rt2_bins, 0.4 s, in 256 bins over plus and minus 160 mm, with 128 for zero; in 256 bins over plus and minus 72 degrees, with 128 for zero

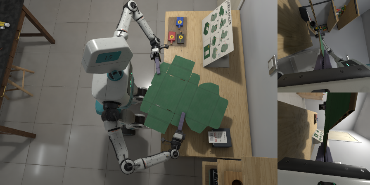R 490 -172 154, 22 98 1, 5 -2 100, 3. L 315 116 154, 16 -99 6, -11 4 99, 3. Base. Camera 391 -502 1606, -13 30 -94, 99 8 -11

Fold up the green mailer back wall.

0 129 129 128 128 128 127 255 128 128 128 128 129 128 255 128 128 128
